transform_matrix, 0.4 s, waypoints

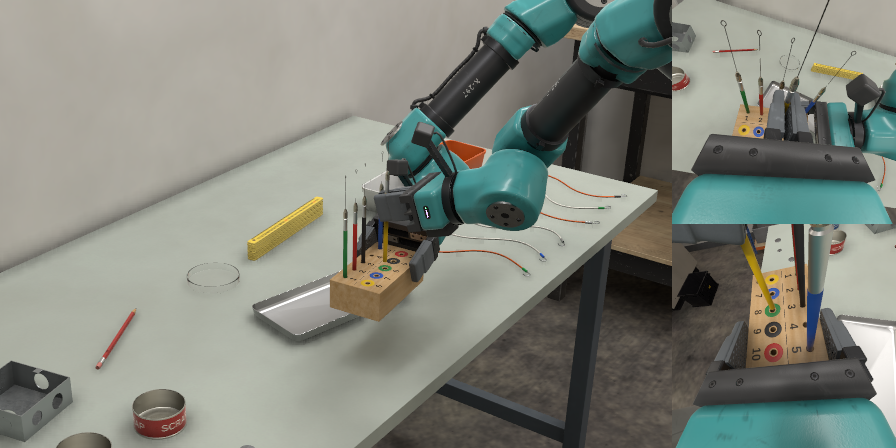R 661 -16 134, 32 88 -35, 94 -34 0, 80. L 661 16 236, 89 -32 -32, -33 -94 1, 5. Camera 492 1347 826, 16 -89 -42, -98 -18 1
right matrix: 0.119 0.941 0.315 0.661 0.326 -0.337 0.883 -0.016 0.938 -0.002 -0.347 0.134; gripper: 0.080
left matrix: 0.303 -0.331 0.894 0.661 -0.097 -0.944 -0.317 0.016 0.948 0.009 -0.318 0.236; gripper: 0.005

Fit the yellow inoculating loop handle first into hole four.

right matrix: 0.117 0.942 0.316 0.661 0.321 -0.337 0.885 -0.016 0.940 -0.002 -0.342 0.135; gripper: 0.070
left matrix: 0.303 -0.332 0.893 0.675 -0.098 -0.943 -0.317 -0.014 0.948 0.009 -0.318 0.232; gripper: 0.000
